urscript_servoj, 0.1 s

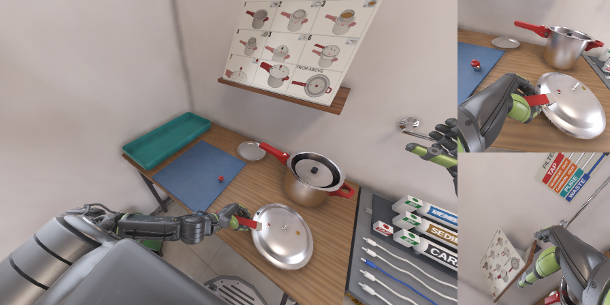R joints 16 27 10 143 32 -54 102, 457 -205 474, 59 79 16, 79 -61 10, 96, tips 15 -12 123, 21 106 124, 4 106 125, -13 107 122, -28 104 102. L joints 4 52 -57 130 -13 -42 113, 334 75 55, 15 -70 -69, -98 -20 0, 21, tips 15 -31 123, 21 -67 125, 4 -67 125, -13 -61 121, -27 -61 109. Torso joints 451. Base. Head 26 44. Camera 95 36 645, 65 32 -69, 44 -90 0
servoj([0.2746, 0.4637, 0.1699, 2.4905, 0.5638, -0.9452, 1.7750]) # right
rq_move(0) # right
set_thumb([0.015, -0.012, 0.123]) # right
set_index([0.021, 0.106, 0.124]) # right
set_middle([0.004, 0.106, 0.125]) # right
set_ring([-0.013, 0.107, 0.122]) # right
set_little([-0.028, 0.104, 0.102]) # right
servoj([0.0715, 0.9085, -0.9895, 2.2627, -0.2213, -0.7282, 1.9791]) # left
rq_move(199) # left
set_thumb([0.015, -0.031, 0.123]) # left
set_index([0.021, -0.067, 0.125]) # left
set_middle([0.004, -0.067, 0.125]) # left
set_ring([-0.013, -0.061, 0.121]) # left
set_little([-0.027, -0.061, 0.109]) # left
set_torso([0.451])
set_base([0.000, 0.000, 0.0000])
set_head([0.4510, 0.7616])

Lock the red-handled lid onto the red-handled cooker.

servoj([0.2764, 0.4645, 0.1701, 2.4912, 0.5642, -0.9474, 1.7763]) # right
servoj([0.0724, 0.9392, -0.9756, 2.2976, -0.2203, -0.7055, 2.0200]) # left
rq_move(238) # left
set_thumb([0.023, -0.081, 0.090]) # left
set_index([0.020, -0.033, 0.109]) # left
set_middle([0.005, -0.048, 0.117]) # left
set_ring([-0.013, -0.062, 0.121]) # left
set_little([-0.027, -0.062, 0.109]) # left
set_base([0.000, 0.000, -0.0004])
